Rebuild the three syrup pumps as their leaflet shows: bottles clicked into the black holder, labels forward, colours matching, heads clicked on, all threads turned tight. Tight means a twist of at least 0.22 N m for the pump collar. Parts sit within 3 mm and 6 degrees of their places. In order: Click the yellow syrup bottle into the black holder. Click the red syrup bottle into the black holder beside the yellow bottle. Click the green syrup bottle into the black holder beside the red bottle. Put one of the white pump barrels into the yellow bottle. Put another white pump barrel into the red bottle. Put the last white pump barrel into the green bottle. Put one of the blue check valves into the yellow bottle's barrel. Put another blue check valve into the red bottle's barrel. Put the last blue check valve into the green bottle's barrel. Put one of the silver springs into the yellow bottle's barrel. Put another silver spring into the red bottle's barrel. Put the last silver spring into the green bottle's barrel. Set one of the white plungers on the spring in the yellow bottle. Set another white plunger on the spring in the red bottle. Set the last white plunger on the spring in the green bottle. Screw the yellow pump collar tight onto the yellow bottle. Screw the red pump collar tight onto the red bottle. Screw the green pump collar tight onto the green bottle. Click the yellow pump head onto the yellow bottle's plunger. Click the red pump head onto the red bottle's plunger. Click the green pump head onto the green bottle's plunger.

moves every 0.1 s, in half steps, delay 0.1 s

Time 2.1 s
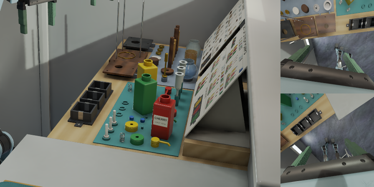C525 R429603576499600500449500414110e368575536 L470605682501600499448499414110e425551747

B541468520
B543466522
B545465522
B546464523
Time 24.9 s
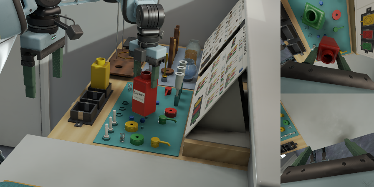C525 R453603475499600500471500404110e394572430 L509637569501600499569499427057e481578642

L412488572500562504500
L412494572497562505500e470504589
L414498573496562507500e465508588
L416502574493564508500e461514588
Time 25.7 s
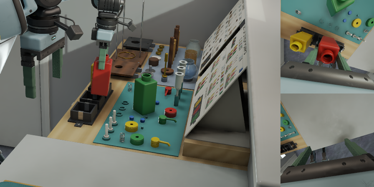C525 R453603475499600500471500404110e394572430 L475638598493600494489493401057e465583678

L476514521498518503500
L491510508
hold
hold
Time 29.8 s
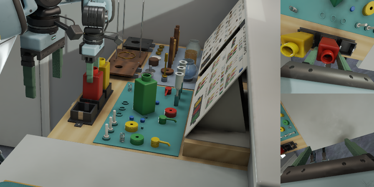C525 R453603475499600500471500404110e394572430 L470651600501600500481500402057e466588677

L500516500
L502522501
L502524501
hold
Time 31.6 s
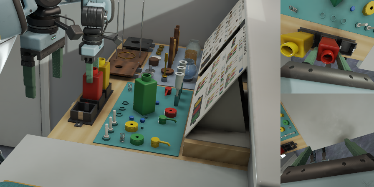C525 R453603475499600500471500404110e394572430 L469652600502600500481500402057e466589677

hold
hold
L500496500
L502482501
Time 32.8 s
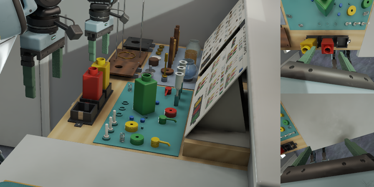C525 R453603475499600500471500404110e394572430 L476630599501600500451500413075e466581675

L566506490500594500500e516508479
L569506489501596498500e519504479
L566506490501596498500
L566506490500598500500
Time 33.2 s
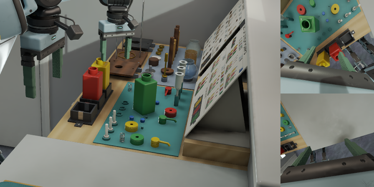C525 R453603475499600500471500404110e394572430 L490631597500600500407500464075e470582671

L568506491500596500500
L568506491498596499500e517502471
L565506491498594499500
L558510492499584497500
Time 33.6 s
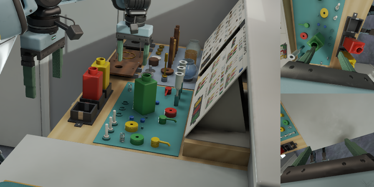C525 R453603475499600500471500404110e394572430 L504632595499600500406499534075e473584665

L546516492501568498500
L531516495501546498500
L515514497498526499500
L505508499
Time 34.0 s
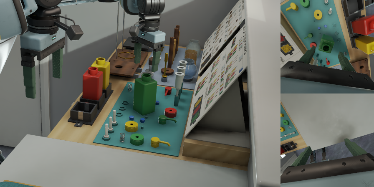C525 R453603475499600500471500404110e394572430 L515636593500600500436500577075e476587660

hold
hold
L500516500
L500532500
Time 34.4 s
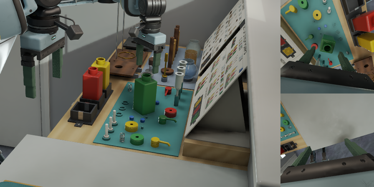C525 R453603475499600500471500404110e394572430 L515636593500600499438501579075e476587660

L500544500
L500546500e500510500
L499546502e500512500
L502540501
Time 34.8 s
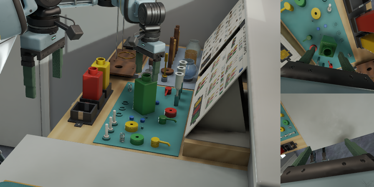C525 R453603475499600500471500404110e394572430 L515645593500600500438500579075e476590660

L499534502
L500520500500500500472
L500510500
hold
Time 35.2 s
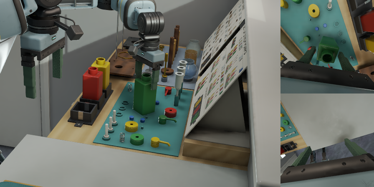C525 R453603475499600500471500404110e394571430 L516652593500600500438500579075e476593660

L500500500
L500498500
L500486500
L497470498500496500500
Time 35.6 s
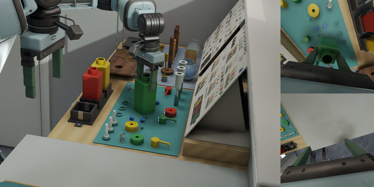C525 R453603475499600500471500404110e394571430 L516652593500600500438500579057e476593660

L485450494501482498500
L473438491501464498500
L457436487500442500500e496470507
L441444482501424503500e497466501
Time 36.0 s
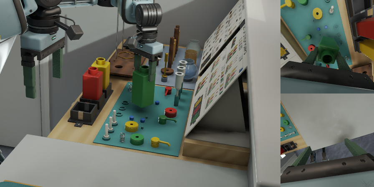C525 R453603475499600500471500404110e394571430 L513642592501600500428501569057e476589661

L433450480501414503500e496472502
L432448474500412500500e498468496
L428456477500410500500e499472495
Re500500500 L431452476500408500500e498466492
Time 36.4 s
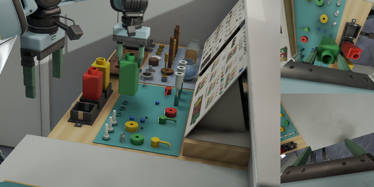C525 R453604475499600500471500404110e394572430 L499631588501600500401500515057e475583661

L430456478498408503500e498470492
L431458476498408503500e497464489
L434472478499408506500
L438494480498410508500
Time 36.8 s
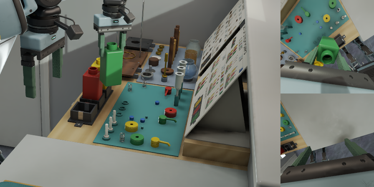C525 R453603475499600500471500404110e394572430 L482620582500600499418500443057e475574659

L444526481497418510500
L452556486498430511500e504514500
L462576490498444511500e506524501
L472578493497458510500e505530503
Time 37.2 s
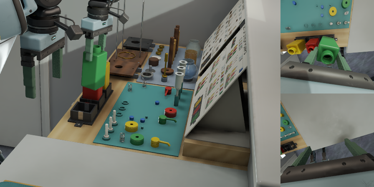C525 R453603475499600500471500404110e394572430 L471626579495600496458495409057e475575658

L482562494499472506500
L490540497501484503500
L496518500
hold
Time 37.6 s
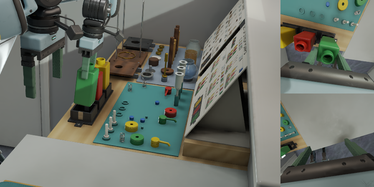C525 R453603475499600500471500404110e394572430 L467640577491599494481493402057e477580658

L500500500
hold
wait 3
L500502500
L500508500497500501500
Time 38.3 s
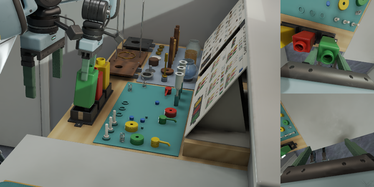C525 R453603475499600500471500404110e394572430 L467640577491599494481493402057e477580658

L500510500
L500510500
L502508501
L504506505
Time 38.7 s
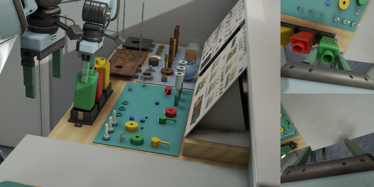C525 R453603475499600500471500404110e394572430 L467643577491599493481491402057e477582658

L506504506
L503506502
L503508499
L499508497502500497500
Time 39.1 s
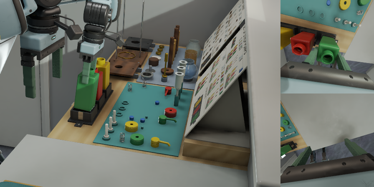C525 R453603475499600500471500404110e394572430 L468644578490599493481491402057e476583659

L497508498502500492500
L495508497502500492500
L498508496504500493500
L496506495504500493500
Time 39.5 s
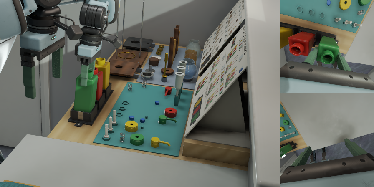C525 R453603475499600500471500404110e394572430 L466646577495600495480494402057e477583656

L496506495503500495500
L496508495503500495500
L497510498503500495500
L497510498503500495500
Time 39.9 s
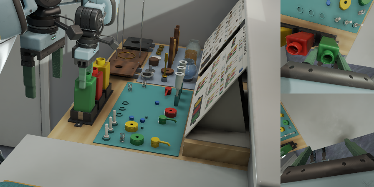C525 R453603475499600500471500404110e394572430 L466647576498600497480497402057e478582654

L497510498502500497500
L498510499
L498510499501500498500
L500510500
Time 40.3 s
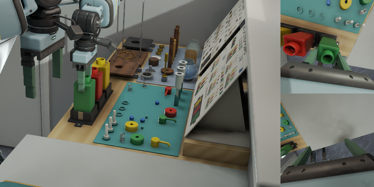C525 R453603475499600500471500404110e394572430 L465650576501600499480499402057e479583652

L500512500
L500512500
L500510500
L500512500
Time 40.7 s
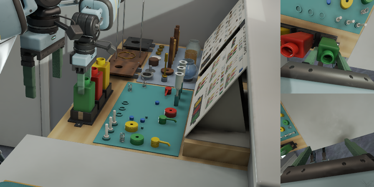C525 R453603475499600500471500404110e394572430 L465651576501600499480499402057e480584651

L500516500
L500522500
L502524501
L503520499e501504498
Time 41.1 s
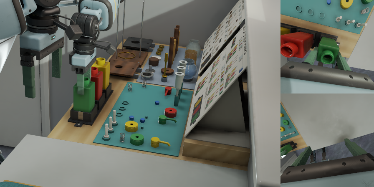C525 R453603475499600500471500404110e394572430 L465652576501600499480500402057e480584651

L503514499
L503510499
L503504499
L503500499
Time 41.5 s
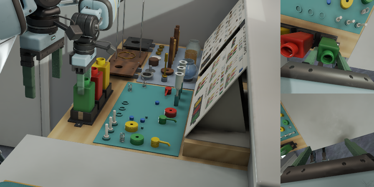C525 R453603475499600500471500404110e394572430 L465652576501600499480500402057e480584651

L503496499
hold
hold
L500500500500500500500
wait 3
L500500500500500500515
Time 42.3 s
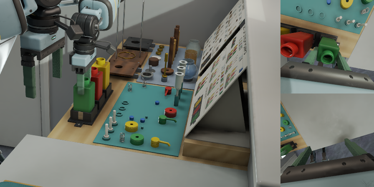C525 R453603475499600500471500404110e394572430 L465652576501600499480500402057e480584651

hold
hold
hold
L500498500
L500484500499500502500
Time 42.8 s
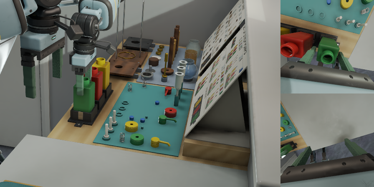C525 R453603475499600500471500404110e394572430 L465652576501600499480500402072e480584651

L503464499
L504436500
L505416503500500500488
L523416509
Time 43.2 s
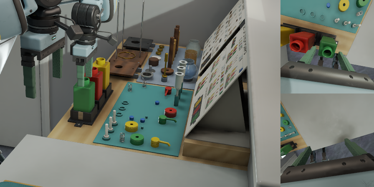C525 R453603475499600500471500404110e394572430 L465641576501600499480499402072e479580652

L544432516502500501475
L572462528e485490530
L596490537e487506531
L611506543e488514532
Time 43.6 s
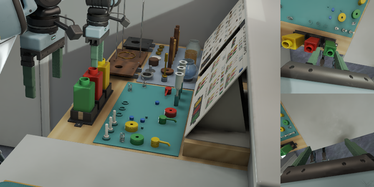C525 R453603475499600500471500404110e394572430 L477629581500600499480499402046e475575658

L616510546
L617512545501500498500
L617514545
L619514546
